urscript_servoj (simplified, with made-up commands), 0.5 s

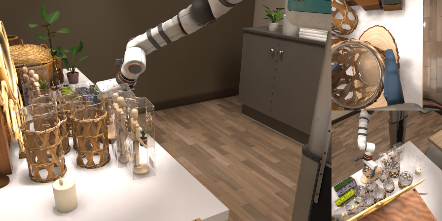R joints -11 61 47 -140 35 57, 279 -650 896, 16 -59 -80, -97 -26 0, 84. Torso joints 933. Camera 616 396 1290, -43 -83 -37, -89 46 -1
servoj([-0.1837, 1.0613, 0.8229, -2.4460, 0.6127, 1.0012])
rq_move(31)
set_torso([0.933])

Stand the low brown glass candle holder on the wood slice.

servoj([-0.1025, 0.9906, 0.7129, -2.4753, 0.5487, 0.9140])
rq_move(56)
